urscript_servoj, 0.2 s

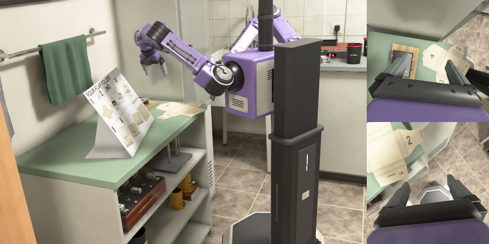R joints 130 17 66 133 66 78 91, 359 -14 69, 42 0 -91, 0 -100 0, 94. L joints 137 28 34 76 136 70 -66, 623 181 186, 20 -37 -91, -89 -46 0, 94. Torso joints 652. Base. Camera -1023 1189 626, 77 -54 -35, -59 -80 -8
servoj([2.2675, 0.3015, 1.1485, 2.3141, 1.1443, 1.3614, 1.5876]) # right
rq_move(0) # right
servoj([2.3899, 0.4890, 0.6003, 1.3340, 2.3702, 1.2231, -1.1546]) # left
rq_move(0) # left
set_torso([0.652])
set_base([0.000, 0.000, 0.0000])

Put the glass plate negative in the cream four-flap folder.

servoj([2.2654, 0.2987, 1.1476, 2.3084, 1.1457, 1.3608, 1.5842]) # right
servoj([2.2654, 0.4775, 0.6113, 1.1579, 2.3654, 1.2814, -1.2754]) # left
set_base([0.000, 0.000, 0.0002])
